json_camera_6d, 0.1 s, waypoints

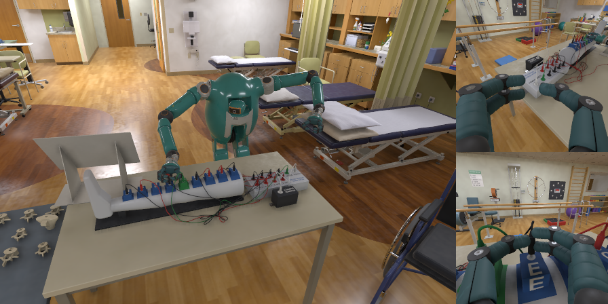R -278 132 1247, 11 46 -88, -99 -1 -12, 2, tips 0 -11 129, 12 8 130, -12 9 130. L 498 -127 1593, -42 66 -62, -90 -22 38, 19, tips 0 19 130, 12 -17 130, -12 -17 130. Base. Camera 912, 2 -87 -49
{"right": {"position": [-0.278, 0.132, 1.247], "rotation": [0.064, -0.888, -0.455, -0.992, -0.009, -0.124], "gripper": 0.002, "thumb": [0.000, -0.011, 0.129], "index": [0.012, 0.008, 0.130], "middle": [-0.012, 0.009, 0.130]}, "left": {"position": [0.498, -0.127, 1.593], "rotation": [-0.114, -0.719, -0.686, -0.899, -0.220, 0.380], "gripper": 0.019, "thumb": [0.000, 0.019, 0.130], "index": [0.012, -0.017, 0.130], "middle": [-0.012, -0.017, 0.130]}, "base": [0.000, 0.000, 0.000]}

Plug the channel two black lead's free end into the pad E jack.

{"right": {"position": [-0.279, 0.141, 1.253], "rotation": [0.051, -0.891, -0.451, -0.993, 0.003, -0.119], "gripper": 0.001, "thumb": [0.000, 0.006, 0.116], "index": [0.012, -0.006, 0.121], "middle": [-0.012, -0.005, 0.122]}, "left": {"position": [0.497, -0.127, 1.592], "rotation": [-0.114, -0.719, -0.685, -0.899, -0.219, 0.380], "gripper": 0.019, "thumb": [0.000, 0.020, 0.130], "index": [0.012, -0.018, 0.131], "middle": [-0.012, -0.017, 0.131]}, "base": [0.000, 0.000, 0.000]}
